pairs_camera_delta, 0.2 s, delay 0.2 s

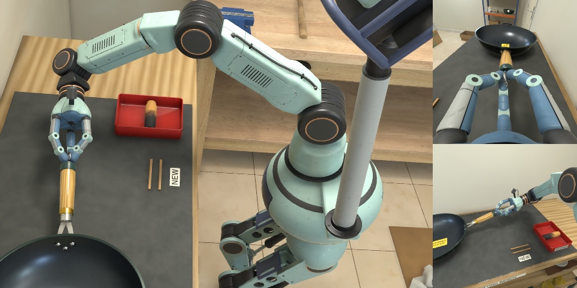R -332 30 1265, 10 88 -47, -96 21 21, 1, tips 0 -8 145, 9 6 148, -6 0 144. Base. Camera 1102, 13 -69 -72

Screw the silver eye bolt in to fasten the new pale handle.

position x=+1 y=+1 z=-2 rotation rx=+5.0 ry=+45.7 rz=-24.4 grip=+16 thumb thumb_x=+0 thumb_y=+17 thumb_z=-11 index index_x=-28 index_y=-17 index_z=-23 middle middle_x=+22 middle_y=-10 middle_z=-17 | base forward=+0 left=+0 turn_left=+0.0
